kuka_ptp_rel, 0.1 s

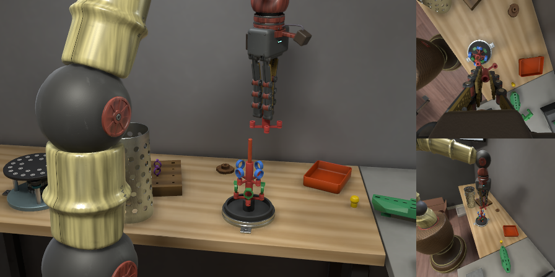R joints 41 5 14 86 0 74 -86, 445 -357 266, 1 -1 -100, 71 -71 1, 16. Torso joints 124. Base. Camera -527 -82 606, 91 -14 -38, -15 -99 0

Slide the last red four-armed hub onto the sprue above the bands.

PTP_REL {A1 -0.62, A2 -0.89, A3 0.21, A4 0.93, A5 -0.02, A6 -0.29, A7 1.87}
GRIP(9.4)
